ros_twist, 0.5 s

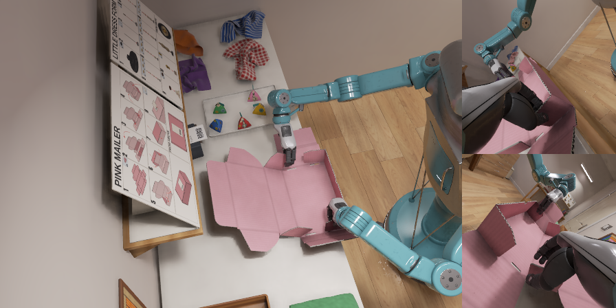R 662 -125 844, 12 17 -98, -6 99 16, 34, tips 15 22 124, 21 71 126, 4 71 126. L 559 154 845, 15 -1 -99, -4 100 -1, 0, tips 15 -37 124, 20 -50 124, 4 -51 125. Base. Camera 821 821 2213, 3 -59 -80, -98 12 -12

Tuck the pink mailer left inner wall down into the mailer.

right_twist: {linear: {x: 0.012, y: 0.002, z: -0.002}, angular: {x: 0.01, y: 0.02, z: 0.01}}
right_gripper: {position: 0.034}
right_thumb: {thumb_x: 0.000, thumb_y: 0.000, thumb_z: 0.000}
right_index: {index_x: 0.000, index_y: 0.000, index_z: 0.000}
right_middle: {middle_x: 0.000, middle_y: 0.000, middle_z: 0.000}
left_twist: {linear: {x: 0.000, y: 0.000, z: 0.000}, angular: {x: 0.00, y: 0.00, z: 0.00}}
left_gripper: {position: 0.000}
left_thumb: {thumb_x: 0.000, thumb_y: 0.000, thumb_z: 0.000}
left_index: {index_x: 0.000, index_y: 0.000, index_z: 0.000}
left_middle: {middle_x: 0.000, middle_y: 0.000, middle_z: 0.000}
cmd_vel: {linear: {x: 0.000, y: 0.000}, angular: {z: 0.000}}
